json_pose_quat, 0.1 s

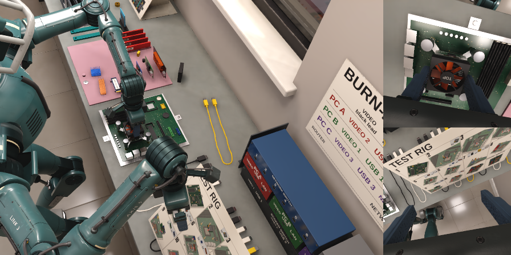R 446 -401 362, 17 -1 -98, -4 -100 0, 110. L 414 36 78, 0 0 -100, -17 99 0, 58. Base. Camera 296 -757 1170, 23 55 -80, 96 -25 11
{"right": {"position": [0.446, -0.401, 0.362], "rotation": [0.003, 0.996, -0.017, 0.088], "gripper": 0.110}, "left": {"position": [0.414, 0.036, 0.078], "rotation": [0.001, -0.083, 0.997, 0.002], "gripper": 0.058}, "base": [0.000, 0.000, 0.000]}

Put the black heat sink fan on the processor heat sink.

{"left": {"position": [0.414, 0.037, 0.072], "gripper": 0.048}}
